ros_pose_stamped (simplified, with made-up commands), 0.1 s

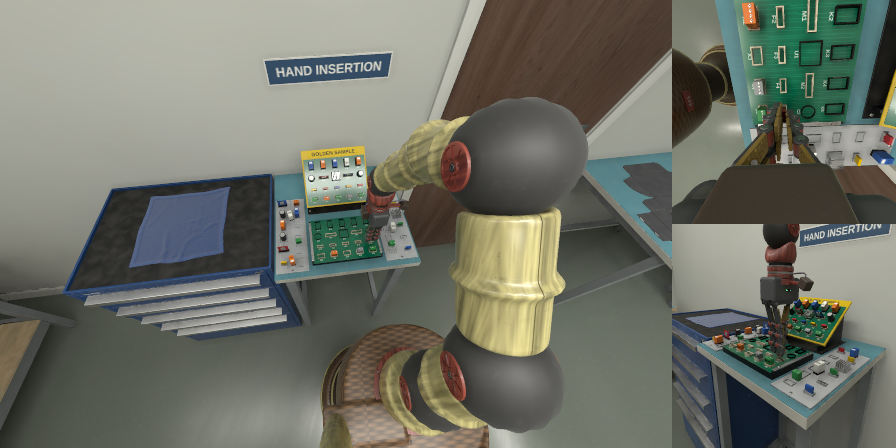R 486 28 64, 0 0 -100, 100 6 0, 5. Camera 47 187 818, 55 -4 -83, -8 -100 0
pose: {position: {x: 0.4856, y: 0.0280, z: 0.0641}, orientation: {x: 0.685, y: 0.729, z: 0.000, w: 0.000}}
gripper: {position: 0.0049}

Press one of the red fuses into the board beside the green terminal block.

pose: {position: {x: 0.4856, y: 0.0271, z: 0.0640}, orientation: {x: 0.684, y: 0.729, z: 0.000, w: 0.000}}
gripper: {position: 0.0001}
